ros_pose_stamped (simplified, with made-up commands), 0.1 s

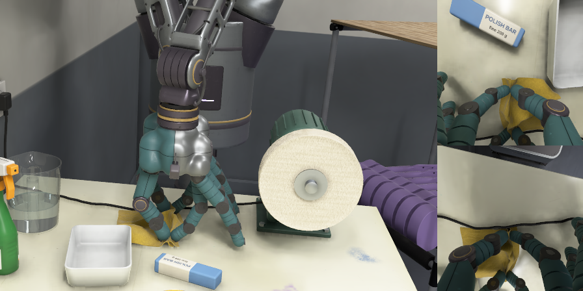R 670 -7 830, 3 0 -100, -20 98 -1, 0, tips 0 -19 232, 37 142 223, 0 9 235, -37 142 223. L 806 8 830, 2 -1 -100, 10 -99 1, 0, tips 0 15 232, 37 -144 222, 0 -12 235, -37 -142 224. Camera 1904 126 1406, -95 -3 -33, -5 100 8
right_pose: {position: {x: 0.6700, y: -0.0074, z: 0.8296}, orientation: {x: -0.103, y: 0.995, z: -0.003, w: 0.016}}
right_gripper: {position: 0.0000}
right_thumb: {thumb_x: 0.0000, thumb_y: -0.0187, thumb_z: 0.2320}
right_index: {index_x: 0.0368, index_y: 0.1418, index_z: 0.2230}
right_middle: {middle_x: 0.0000, middle_y: 0.0095, middle_z: 0.2350}
right_ring: {ring_x: -0.0368, ring_y: 0.1418, ring_z: 0.2230}
left_pose: {position: {x: 0.8056, y: 0.0078, z: 0.8296}, orientation: {x: 0.999, y: 0.051, z: 0.010, w: 0.004}}
left_gripper: {position: 0.0000}
left_thumb: {thumb_x: 0.0000, thumb_y: 0.0152, thumb_z: 0.2320}
left_index: {index_x: 0.0368, index_y: -0.1436, index_z: 0.2216}
left_middle: {middle_x: 0.0000, middle_y: -0.0120, middle_z: 0.2349}
left_ring: {ring_x: -0.0368, ring_y: -0.1420, ring_z: 0.2236}

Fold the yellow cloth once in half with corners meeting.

right_pose: {position: {x: 0.6698, y: -0.0079, z: 0.8298}, orientation: {x: -0.103, y: 0.995, z: 0.000, w: 0.014}}
right_thumb: {thumb_x: 0.0000, thumb_y: -0.0037, thumb_z: 0.2260}
right_index: {index_x: 0.0369, index_y: 0.1318, index_z: 0.2280}
right_middle: {middle_x: 0.0000, middle_y: -0.0135, middle_z: 0.2240}
right_ring: {ring_x: -0.0369, ring_y: 0.1318, ring_z: 0.2280}
left_pose: {position: {x: 0.8036, y: 0.0082, z: 0.8296}, orientation: {x: 0.999, y: 0.051, z: 0.010, w: 0.003}}
left_gripper: {position: 0.0003}
left_thumb: {thumb_x: 0.0000, thumb_y: 0.0002, thumb_z: 0.2251}
left_index: {index_x: 0.0369, index_y: -0.1346, index_z: 0.2265}
left_middle: {middle_x: 0.0000, middle_y: 0.0110, middle_z: 0.2239}
left_ring: {ring_x: -0.0369, ring_y: -0.1370, ring_z: 0.2266}
